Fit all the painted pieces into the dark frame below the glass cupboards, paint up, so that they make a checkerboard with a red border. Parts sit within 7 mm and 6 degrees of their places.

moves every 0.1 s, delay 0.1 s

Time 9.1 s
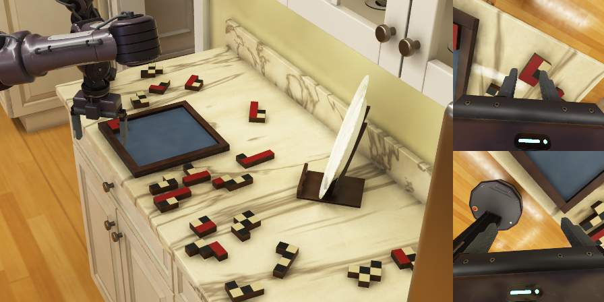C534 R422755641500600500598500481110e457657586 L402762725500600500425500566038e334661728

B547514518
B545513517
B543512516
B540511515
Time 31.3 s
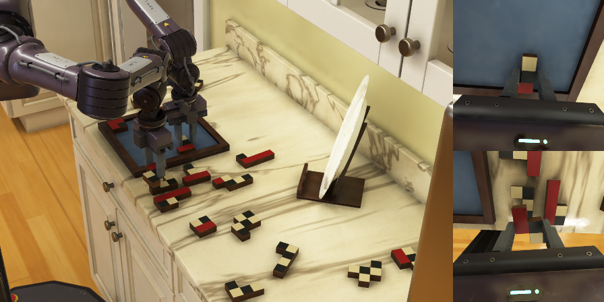C534 R456762612500600500559500419046e441669545 L472773660500600500588500548029e426672710

R498499503500498500500 L499474505500501500500
R492499515500490500500 L500473523500505500500
R486499530500480500500 L500480543500510500509
R480499546500470500500e525494542 L500489557500513500500e489484536
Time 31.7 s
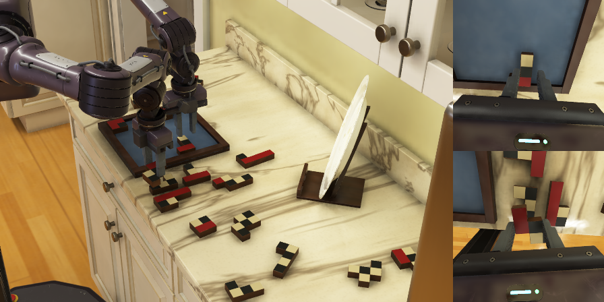C534 R455762614500600500564500423046e442669547 L473765664501600500590499545029e425667715

R475499556500463500500e528486556 L500497564500514500513e487487534
R473499558500460500500e524488562 L500499564499515500500
R474499556500459500500 L500499562499515500505
R473499556500459500500 L501499561500515500500
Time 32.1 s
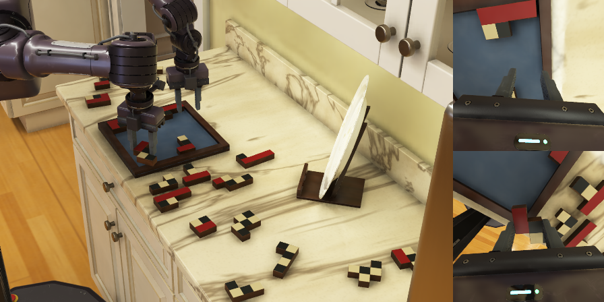C534 R444762640500600500597500474046e455664577 L473762695500600499598500522047e417660736

R473499556500460500500 L501499561501515500505
R475501552501463500500 L501499562501515500500
R478503546501467500500 L501499563500515500505e486504520
R485508531501477500500 L500499562500515500500e487511519
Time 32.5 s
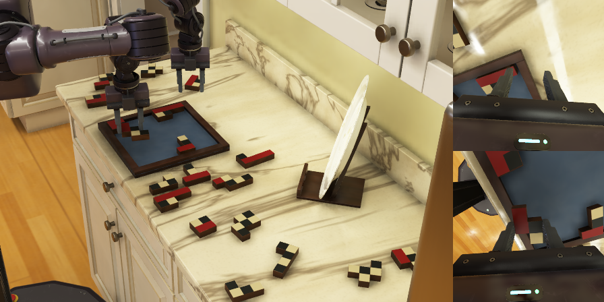C534 R434763662500600499596500527046e456664599 L474762719500600500600500502052e411659744

R492513516500488500500 L500500561501515500504e490511514
R497509504 L502501555501514500500e495512508
L501505547500512500500e498514505
R500500497 L500511530500508500500
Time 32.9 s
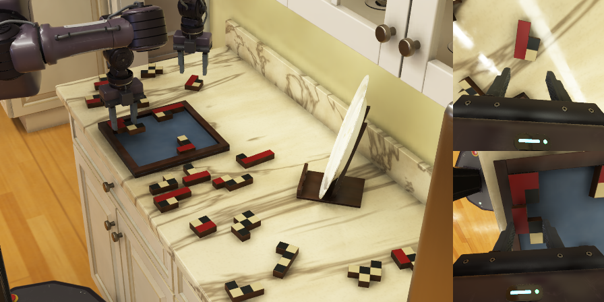C534 R429767672500600499588500548046e454666610 L474763746500600499598500479061e406663751

L499516513501504500500
L499511503
hold
hold
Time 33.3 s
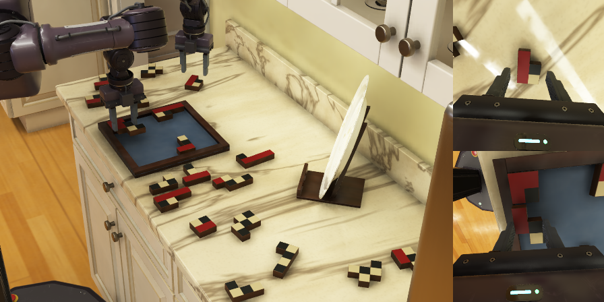C534 R430767671500600500588500548046e454666610 L475769755500600499596500472061e406667752

hold
hold
hold
R500499498 L499498498
R500500497 L499498497
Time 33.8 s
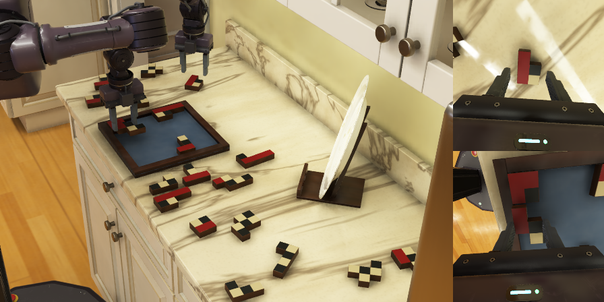C534 R430767671500600499588500548046e454666610 L475768755500600500596500472061e406667752

hold
L499499497
L499499498
hold
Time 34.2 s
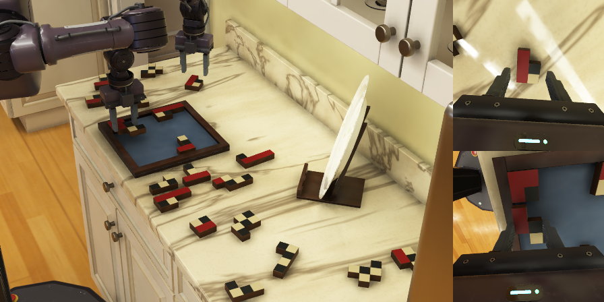C534 R430767671500600500588500548046e454666609 L475768755500600500596500472061e406667752

hold
R499502498
R499504498501500500500
R499504498
R499504498
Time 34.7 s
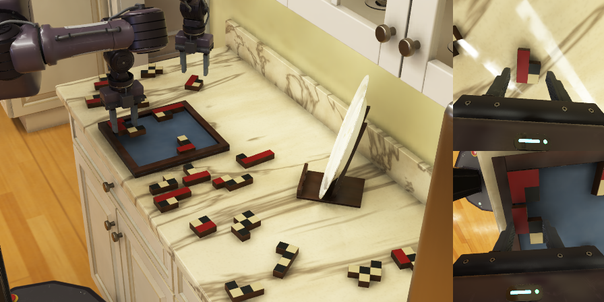C534 R430769671500600500588500548046e454667609 L475768755500600500596500472061e406667752

R499504499
R499504499
R499504499
R499504499
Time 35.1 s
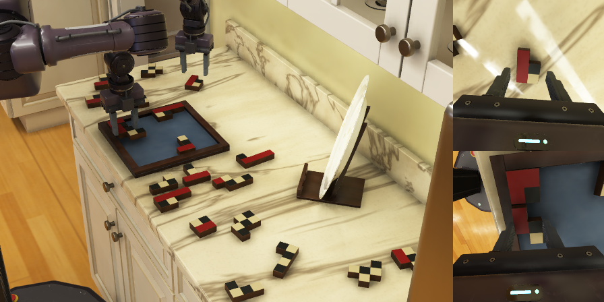C534 R430771670500600500588500548046e454668609 L475768755500600500596500472061e406667752

R499504499
R498504499
R498504499
R499503499
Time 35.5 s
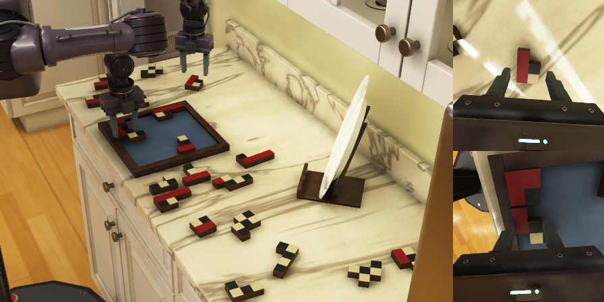C534 R429773671500600500588500548046e454670610 L475768755500600500596500472061e406667752

hold
hold
L499508498
L499517498500501499500
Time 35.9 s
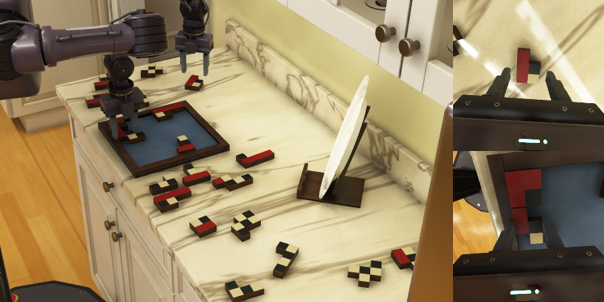C534 R429774671500600500588500548046e454670610 L475769755500600500596500472061e406668751

L498518498
R499500499500500500510 L499514498501500500475
R499500498500500500506 L499508498
hold
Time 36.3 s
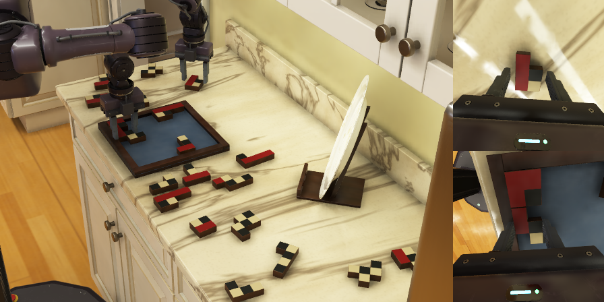C534 R429774671500600500588500548046e454670610 L475776754500600500596500471061e408672750

hold
hold
hold
hold
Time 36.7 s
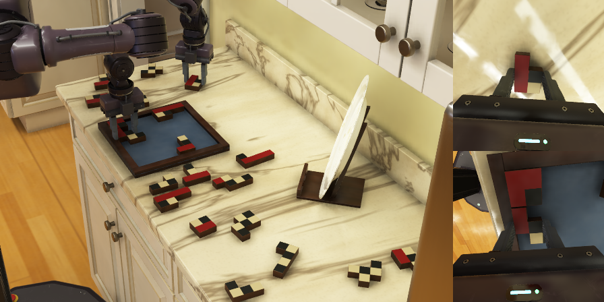C534 R429774670500600500588500548046e454670610 L475777754500600500596500471047e407672750

hold
R499497499
R499486499
R501475499500503500500 L498496499
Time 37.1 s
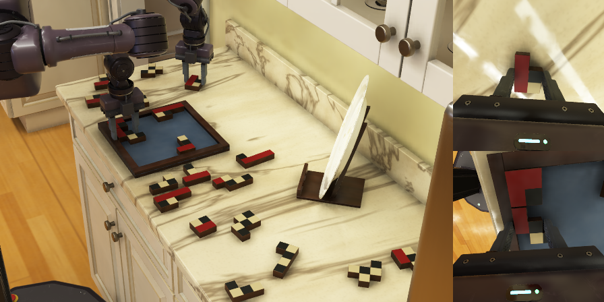C534 R429773670500600500588500548052e454669609 L475777754500600500596500471046e407672750

R511474496500517500500 L498486499
R521479492500532500500e503491482 L499474497500502500500
R527488490500541500500e502487483 L499467490500510500500
R530496490500545500497e501494485 L497468482500519500500e498485502
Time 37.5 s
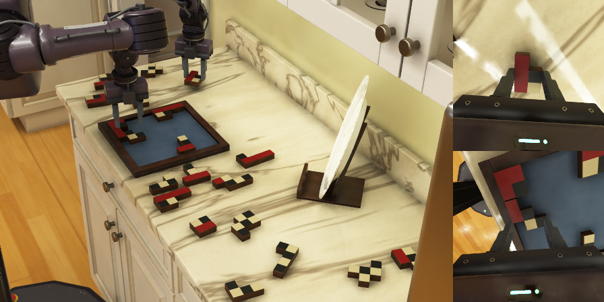C534 R436763669500600500599500516052e455663603 L475769754500600500595500468046e406666752

R530499490500547500500e502503486 L495480472500532500500
R530500490500547499500 L494493464500542500500
R530500489500546499500e501501489 L494499461500546501500
R530500490500546500500e501499491 L495499460500547500500e509498490
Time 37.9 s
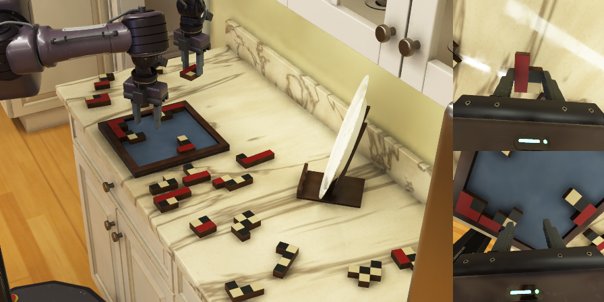C534 R450762665500600500585500447049e456664596 L473762741500600500565500424046e406660751

R531499490500547500500e501504492 L495499460499547500500e508500491
R530500490500547500497e501505493 L494499461499547500500e510495487
R530499491500546499500e501504493 L494499461500547500500
R530499490500547499500e500499498 L494499460500547500500e512497484
